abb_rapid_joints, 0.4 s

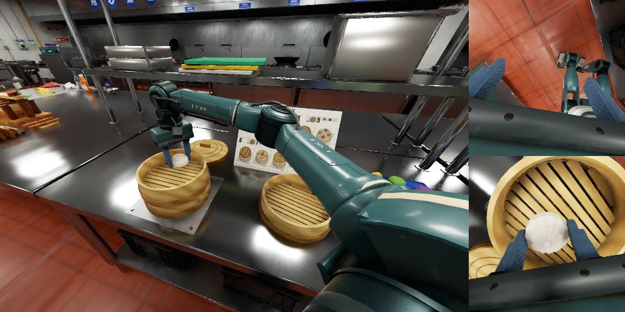R joints 93 19 -81 63 -91 100 33, 574 -123 971, -1 0 -100, -19 98 1, 54. L joints -4 136 19 85 136 -103 10, 372 403 1208, 0 0 -100, 0 -100 0, 110. Torso joints 337. Base. Head -32 34. Camera 105 -47 1283, 70 -44 -56, -53 -85 0
T_ROB_R: MoveAbsJ [92.8,19.3,-81.3,62.7,-91.4,100.2,32.8], vmax, fine, tool0;
T_ROB_R: g_MoveTo 53.9;
T_ROB_L: MoveAbsJ [-4.0,135.6,19.3,85.3,135.5,-102.8,10.5], vmax, fine, tool0;
T_ROB_L: g_MoveTo 110.0;
Set_torso [336.5];
Set_base [0.0,0.0,0.0];
Set_head [-31.9,34.0];

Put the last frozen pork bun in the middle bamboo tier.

T_ROB_R: MoveAbsJ [93.1,12.4,-82.0,52.4,-92.5,98.8,29.2], vmax, fine, tool0;
T_ROB_R: g_MoveTo 43.9;
Set_base [-0.2,-0.1,0.0];
